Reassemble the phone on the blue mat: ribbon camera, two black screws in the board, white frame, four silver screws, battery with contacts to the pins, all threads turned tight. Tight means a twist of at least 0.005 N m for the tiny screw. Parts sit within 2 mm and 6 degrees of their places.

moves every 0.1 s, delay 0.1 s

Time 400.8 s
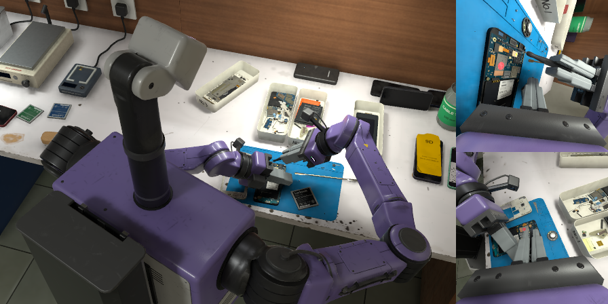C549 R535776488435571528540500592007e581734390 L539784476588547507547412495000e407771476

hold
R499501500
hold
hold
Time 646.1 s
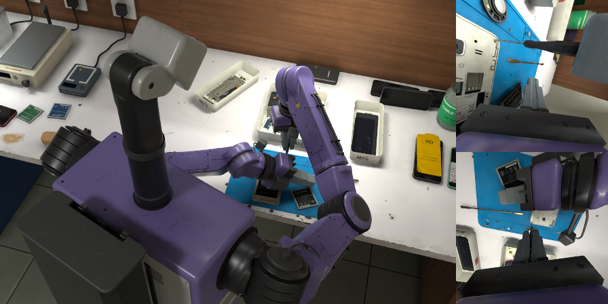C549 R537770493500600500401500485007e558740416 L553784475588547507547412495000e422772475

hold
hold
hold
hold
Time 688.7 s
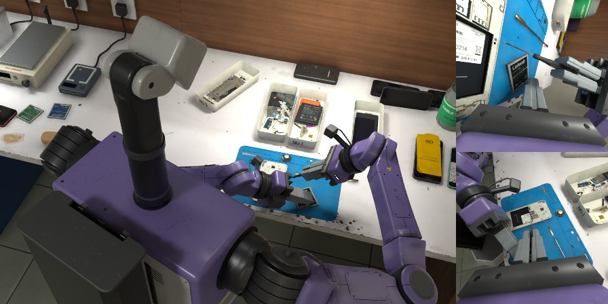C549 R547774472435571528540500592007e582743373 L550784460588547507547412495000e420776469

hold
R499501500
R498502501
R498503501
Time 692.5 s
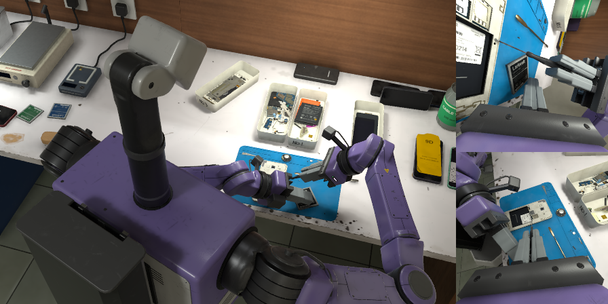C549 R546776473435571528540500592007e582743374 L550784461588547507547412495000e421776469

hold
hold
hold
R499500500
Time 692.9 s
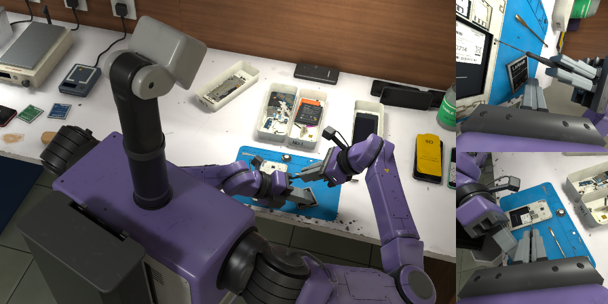C549 R546776473435571528540500592007e582743374 L550784461588547507547412495000e421776469

hold
hold
hold
hold
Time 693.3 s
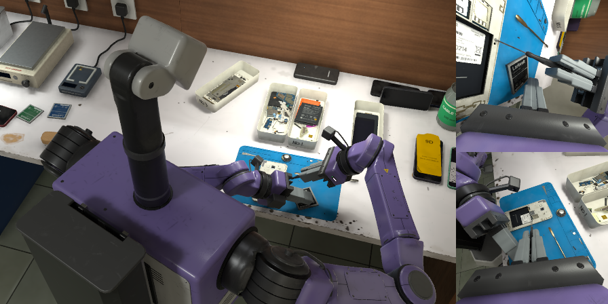C549 R546776473435571528540500592007e582743374 L550784461588547507547412495000e421776469

R500499500
R500498500
R501497500
R501496500
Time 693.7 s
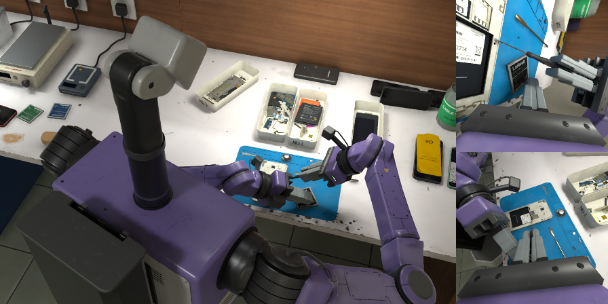C549 R546776473435571528540500592007e582743374 L550784461588547507547412495000e421776469

R502496499
hold
hold
hold
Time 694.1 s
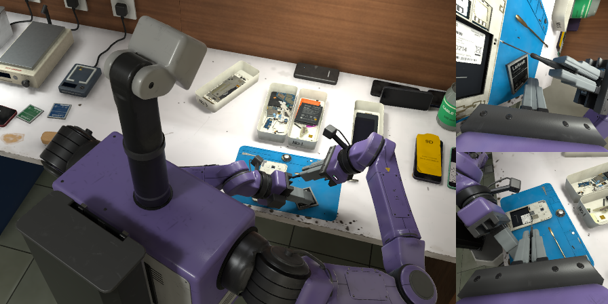C549 R546774473435571528540500592007e582743373 L550784461588547507547412495000e421776469

hold
hold
hold
hold
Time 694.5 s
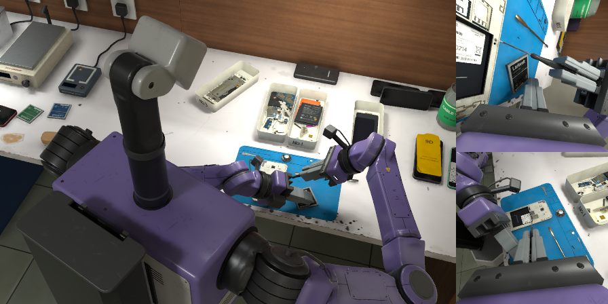C549 R546774473435571528540500592007e582743373 L550784461588547507547412495000e420776469

hold
hold
hold
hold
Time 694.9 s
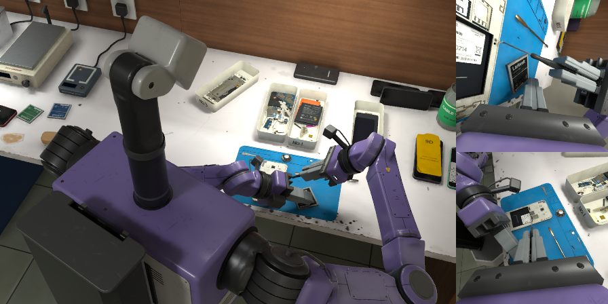C549 R546774473435571528540500592007e582743373 L550784461588547507547412495000e421776469

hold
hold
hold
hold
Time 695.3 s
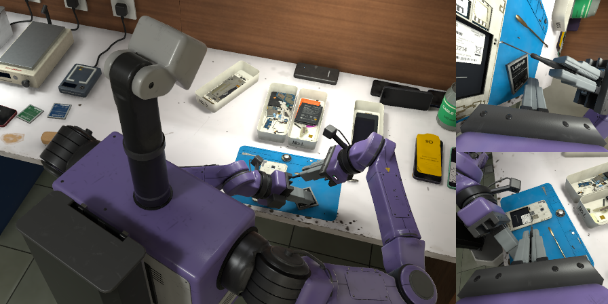C549 R546774473435571528540500592007e582743373 L550784461588547507547412495000e421776469

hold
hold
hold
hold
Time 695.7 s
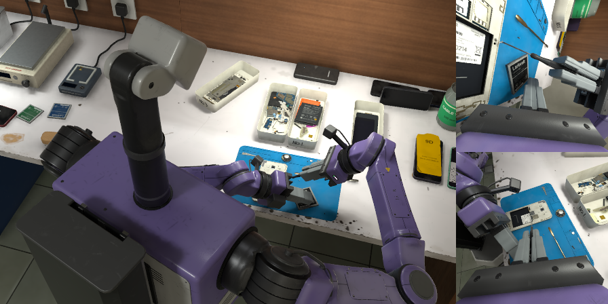C549 R546774473435571528540500592007e582743373 L550784461588547507547412495000e421776469

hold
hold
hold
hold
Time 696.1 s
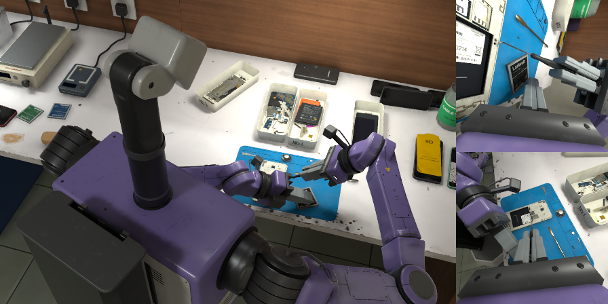C549 R546774473435571528540500592007e582743373 L550784461588547507547412495000e421776469

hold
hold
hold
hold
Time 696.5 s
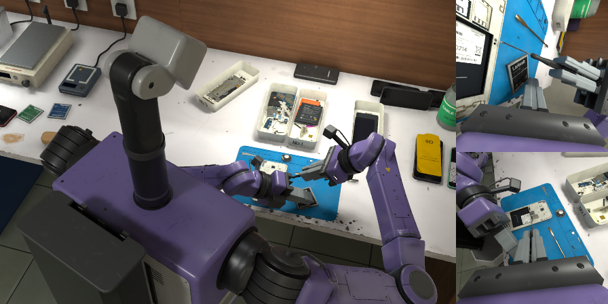C549 R546774473435571528540500592007e582743373 L550784461588547507547412495000e421776469

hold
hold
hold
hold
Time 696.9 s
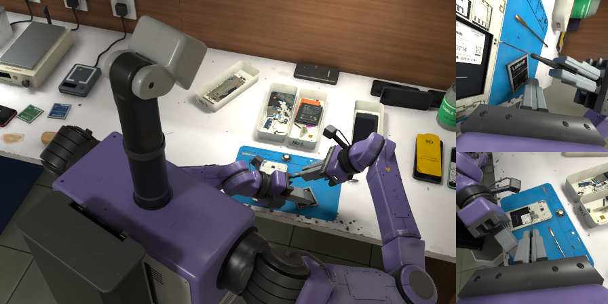C549 R546774473435571528540500592007e582743373 L550784461588547507547412495000e421776469

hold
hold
R500501500
R500502500
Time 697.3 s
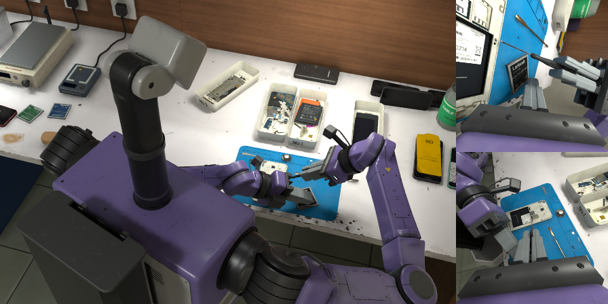C549 R546774473435571528540500592007e582743373 L550784461588547507547412495000e421776469

R500503500
hold
R499502501
hold
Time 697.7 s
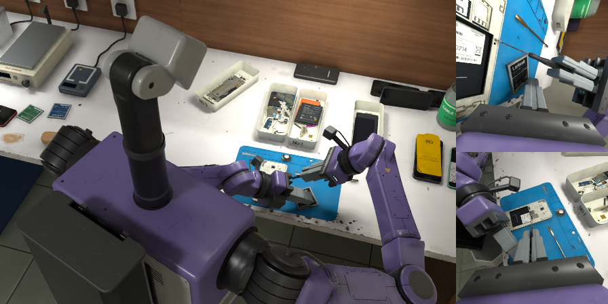C549 R546775473435571528540500592007e582743373 L550784461588547507547412495000e421776469

hold
hold
hold
R499500500
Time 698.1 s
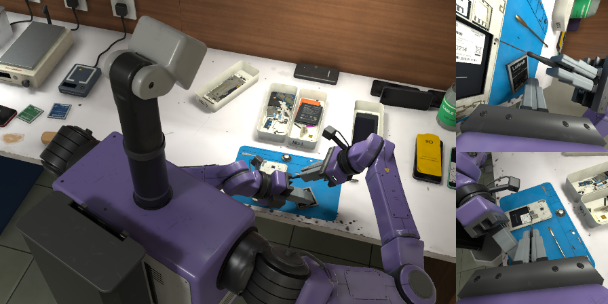C549 R546776473435571528540500592007e582743374 L550784461588547507547412495000e421776469

hold
hold
hold
hold
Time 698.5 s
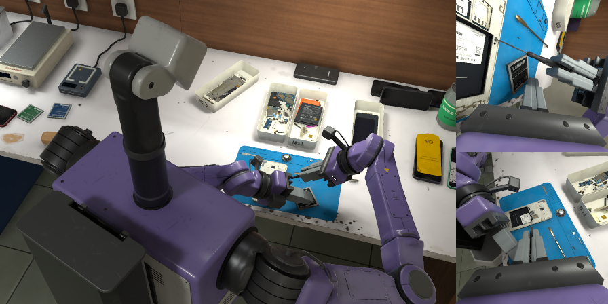C549 R546776473435571528540500592007e582743374 L550784461588547507547412495000e421776469

hold
hold
hold
hold
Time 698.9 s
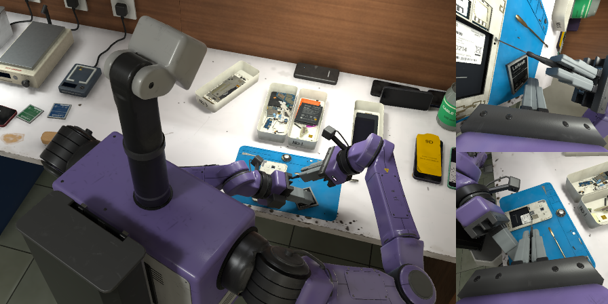C549 R546776473435571528540500592007e582743374 L550784461588547507547412495000e421776469

hold
hold
hold
R500500499
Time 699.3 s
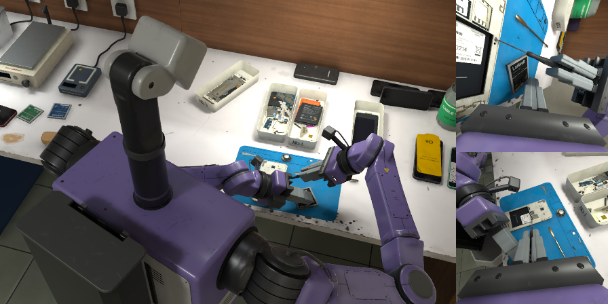C549 R546776473435571528540500592007e582743374 L550784461588547507547412495000e421776469

hold
hold
hold
R500500499
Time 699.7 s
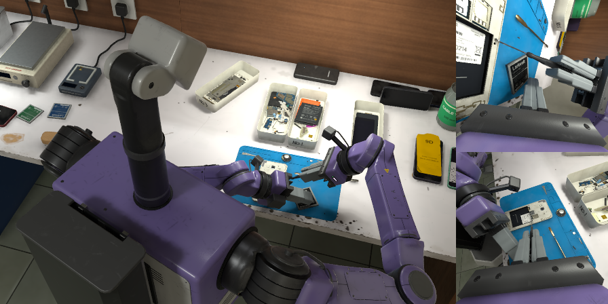C549 R546776473435571528540500592007e582743373 L550784461588547507547412495000e421776469

hold
hold
hold
hold
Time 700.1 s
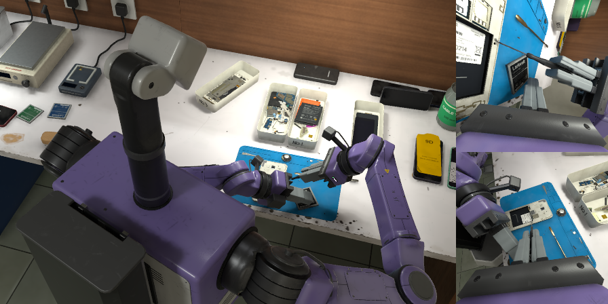C549 R546776472435571528540500592007e582743373 L550784461588547507547412495000e420776469

hold
hold
hold
hold
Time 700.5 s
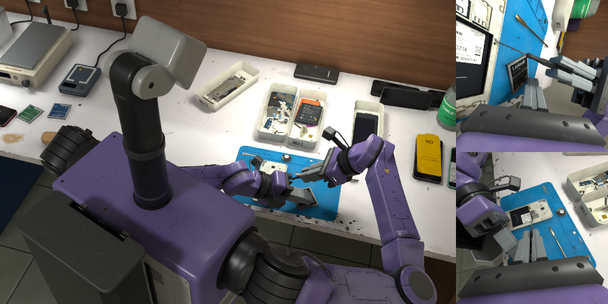C549 R546776472435571528540500592007e582743373 L550784461588547507547412495000e421776469

hold
hold
R499499500
R499499501
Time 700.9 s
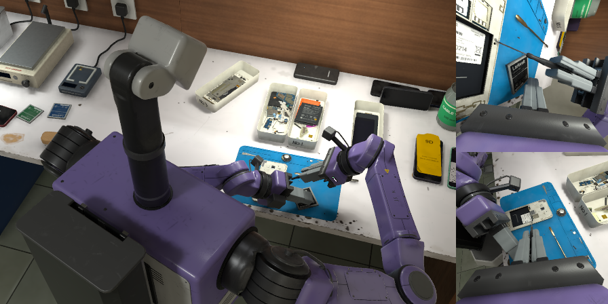C549 R546776472435571528540500592007e582743373 L550784461588547507547412495000e421776469

hold
hold
R500500501
hold
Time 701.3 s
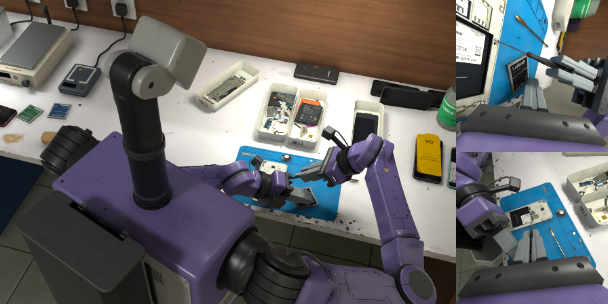C549 R546776473435571528540500592007e582743373 L550784461588547507547412495000e420776469

R500501501
hold
hold
hold
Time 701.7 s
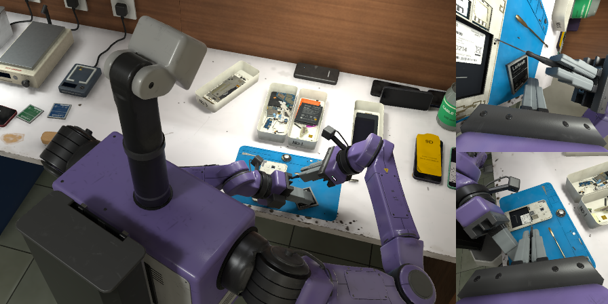C549 R546776473435571528540500592007e582743374 L550784461588547507547412495000e421776469

hold
hold
R499500500
hold
hold
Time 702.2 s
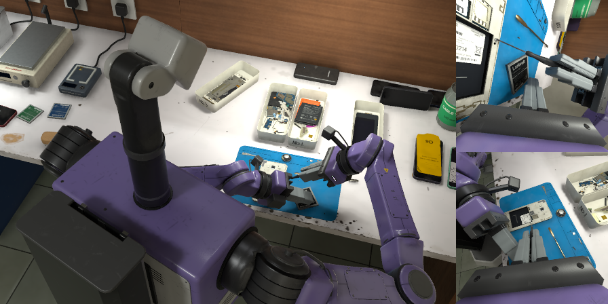C549 R546776473435571528540500592007e582743374 L550784461588547507547412495000e421776469

hold
hold
hold
hold
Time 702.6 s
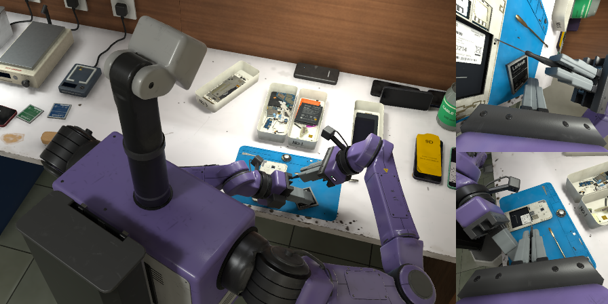C549 R545776473435571528540500592007e582743374 L550784461588547507547412495000e421776469

hold
hold
hold
hold
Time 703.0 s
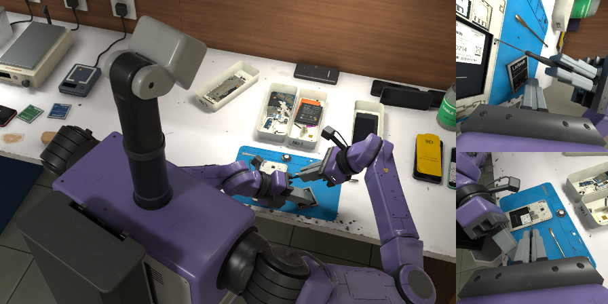C549 R545776473435571528540500592007e582743374 L550784461588547507547412495000e421776469

R500499499
hold
hold
hold
hold
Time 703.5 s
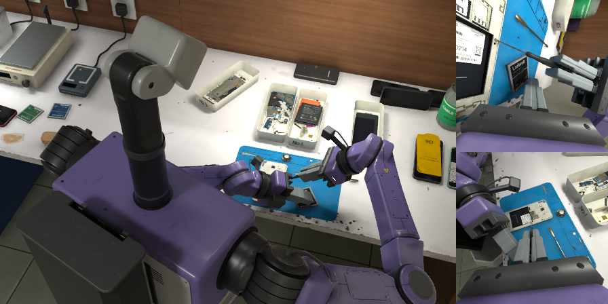C549 R545776473435571528540500592007e582743374 L550784461588547507547412495000e421776469

hold
R500498500
R500497500
R501496499
R502497499
R502497499
